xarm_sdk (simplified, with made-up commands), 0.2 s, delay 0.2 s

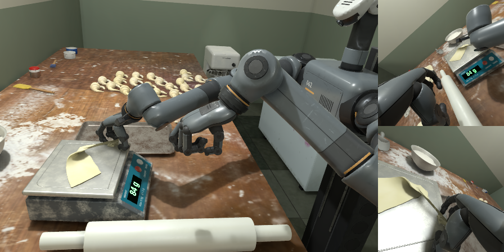R 772 -16 109, 3 -3 -100, 76 -64 4, 24, tips 17 19 108, 26 74 109, 6 44 75, -13 40 67. L 558 280 261, 0 0 -100, -100 0 0, 20, tips 17 -21 108, 26 -71 109, 6 -44 75, -13 -40 66. Camera 656 805 590, -13 -89 -44, -99 11 7
right.set_servo_cartesian([772.5, -15.7, 109.4, 177.8, 0.1, 49.8])
right.set_gripper_position(212)
right.move_thumb(17.1, 18.5, 107.6)
right.move_index(26.4, 73.8, 109.4)
right.move_middle(5.6, 44.2, 75.0)
right.move_ring(-13.1, 40.2, 67.1)
left.set_servo_cartesian([558.0, 280.4, 261.4, 179.9, 0.2, -90.2])
left.set_gripper_position(175)
left.move_thumb(17.0, -21.3, 107.5)
left.move_index(26.2, -71.3, 109.3)
left.move_middle(5.6, -43.8, 74.8)
left.move_ring(-13.1, -40.4, 66.4)

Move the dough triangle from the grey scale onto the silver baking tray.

right.set_servo_cartesian([772.8, -12.8, 112.5, 177.8, 0.2, 49.9])
right.set_gripper_position(131)
right.move_thumb(17.1, 23.5, 107.6)
right.move_index(25.1, 64.9, 109.4)
right.move_middle(5.6, 44.1, 75.3)
right.move_ring(-13.1, 40.2, 66.7)
left.set_servo_cartesian([558.2, 280.2, 261.2, 179.9, 0.2, -90.2])
left.set_gripper_position(179)
left.move_thumb(16.9, -21.1, 107.5)
left.move_index(26.4, -71.1, 108.9)
left.move_middle(5.6, -43.9, 74.4)
left.move_ring(-13.5, -40.5, 66.0)
